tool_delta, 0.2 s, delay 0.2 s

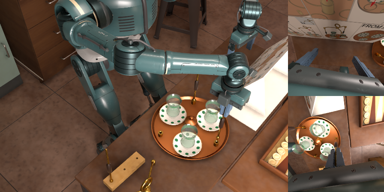R 254 923 704, 0 100 -1, 77 0 -64, 5. L 372 988 1046, 0 100 1, -77 1 -64, 110. Base. Camera 1119, -1 77 64, 100 1 0

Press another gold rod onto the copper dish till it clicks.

R496501513500500500495 B500500500
